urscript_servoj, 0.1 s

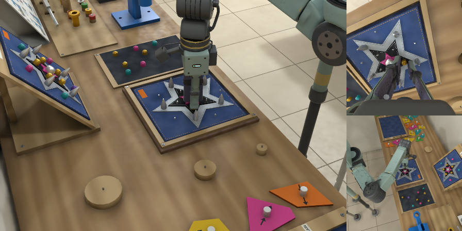R joints 77 107 -74 124 -67 92 73, 591 -68 45, 0 0 -100, 38 93 0, 17. Torso joints 573. Base. Camera 979 637 681, -32 -69 -65, -90 44 -2
servoj([1.3408, 1.8735, -1.2990, 2.1715, -1.1724, 1.6133, 1.2705])
rq_move(218)
set_torso([0.573])
set_base([0.000, 0.000, 0.0000])

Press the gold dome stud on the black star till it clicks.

servoj([1.3407, 1.8767, -1.2933, 2.1677, -1.1664, 1.6173, 1.2681])
rq_move(253)
